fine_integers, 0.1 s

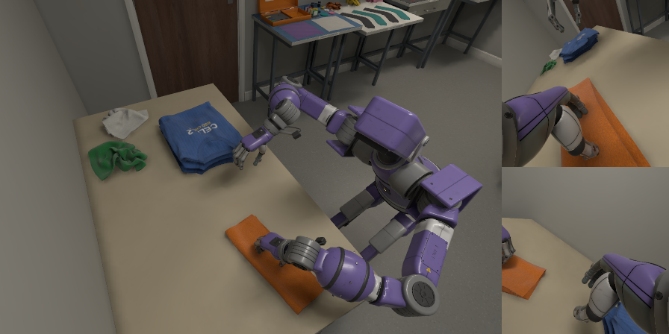R 527 -243 968, 26 1 -97, 97 0 26, 46, tips 15 17 124, 21 77 126, 4 78 126, -13 78 122. L 582 32 821, 1 -2 -100, -21 98 -2, 60, tips 15 -10 125, 21 -84 126, 4 -84 126, -13 -85 122. Base. Camera 868 369 1697, -34 -59 -73, -88 48 2
52697,-24319,96784,20780,20882,2856,4594,1457,1656,12422,2148,7738,12559,355,7762,12552,-1287,7757,12188,58183,3185,82108,-3253,31198,-246,5953,1472,-968,12477,2147,-8418,12564,446,-8422,12566,-1265,-8468,12182,0,0,0

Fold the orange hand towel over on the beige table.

52710,-24312,96778,20779,20884,2855,4604,1464,1631,12422,2145,7755,12559,358,7771,12550,-1284,7775,12190,58180,3184,81703,-3252,31206,-232,5910,1473,-986,12477,2141,-8398,12565,401,-8402,12572,-1260,-8451,12183,9,2,0
